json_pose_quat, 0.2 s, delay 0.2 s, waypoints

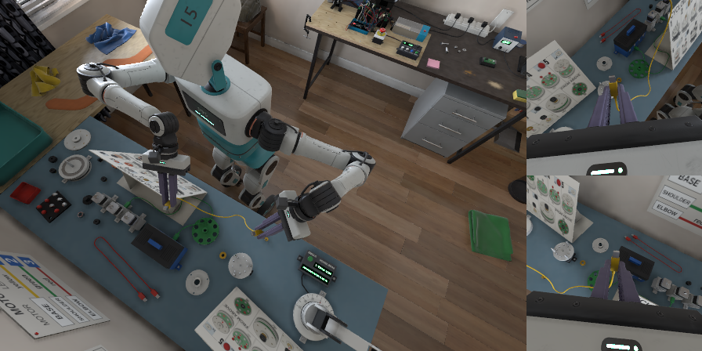R 441 132 361, 53 31 -79, 51 -86 0, 15. L 318 422 362, 52 -34 -79, -55 -84 0, 15. Base. Camera 432 517 1100, -33 -27 -91, -66 75 1
{"right": {"position": [0.441, 0.132, 0.361], "rotation": [0.085, -0.912, -0.250, -0.315], "gripper": 0.015}, "left": {"position": [0.318, 0.422, 0.362], "rotation": [0.092, 0.906, -0.270, 0.312], "gripper": 0.015}, "base": [0.000, 0.000, 0.000]}

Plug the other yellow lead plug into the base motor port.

{"right": {"position": [0.448, 0.131, 0.361], "rotation": [0.085, -0.910, -0.256, -0.315], "gripper": 0.000}, "left": {"position": [0.324, 0.422, 0.362], "rotation": [0.092, 0.906, -0.272, 0.311], "gripper": 0.000}, "base": [0.000, 0.000, -0.001]}
